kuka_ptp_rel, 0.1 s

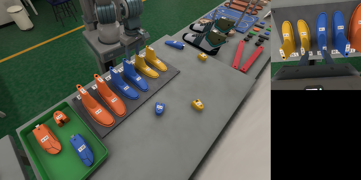R joints 22 3 17 136 -2 41 -13, 375 -29 118, 0 -1 -100, 16 -99 1, 49. Torso joints 515. Base. Camera 830 -324 563, -49 33 -81, 57 82 -1

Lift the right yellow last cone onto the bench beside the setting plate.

PTP_REL {A1 -1.48, A2 0.20, A3 1.03, A4 0.87, A5 -0.22, A6 -1.06, A7 2.71}
